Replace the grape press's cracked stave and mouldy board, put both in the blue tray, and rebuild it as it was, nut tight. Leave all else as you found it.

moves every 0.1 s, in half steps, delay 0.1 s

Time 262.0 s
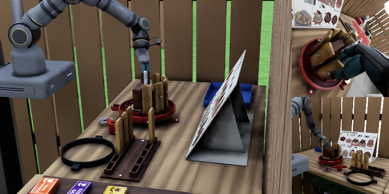C521 R494631656498600496503496400028t513519605i520560606m506559605e428545663

R498420494502494500500
R495402490502484500500
R488392475504472500500
R485392453506464500500
R481408425508458501500
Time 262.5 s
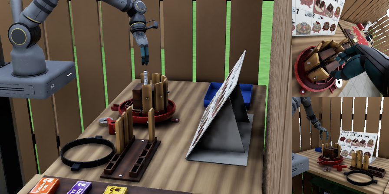C521 R493610653499600499517499401028t513519605i520560606m506559605e416534660

R481428405508456501500
R484456387506454502500
R489476374504454502500
R495498368504454502500
R498514366502454502500
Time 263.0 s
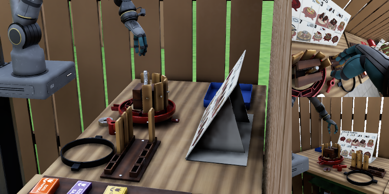C521 R490600628497600503549504413028t513519605i520560606m506559605e402526654

R503528367502456500500
R507540369500456500500e503526428
R511552373500456498500
R513562379498456498500
R518572386498454496500
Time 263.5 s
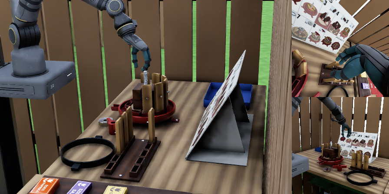C521 R491609600496600503575505435028t512519605i520560606m506559605e403533638

R523580396498454496500
R526588408498454494500
R529590424498456494500
R526580446498460494500
R522562464498466496500
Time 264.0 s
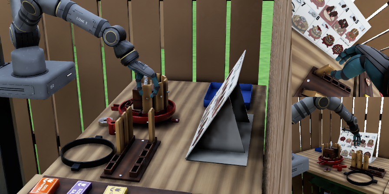C521 R497626580499600501593501463028t512519605i520560606m506559605e405553617

R511538483498478496500
hold
hold
hold
hold
hold
